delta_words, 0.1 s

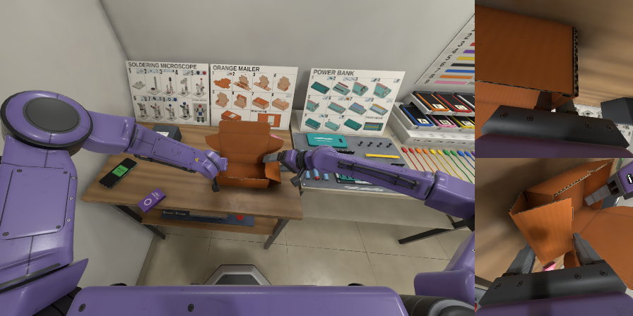R 144 554 407, -64 66 39, -70 -71 5, 73. L -82 585 435, 4 79 61, -100 -1 8, 13. Base. Head 0 52. Camera 1437, 0 78 62, 100 0 0

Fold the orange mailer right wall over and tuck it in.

R left 1 up 1 away 1 tipaway 0 close 1 L down 1 tipaway 0 close 13 B500500500 E500500
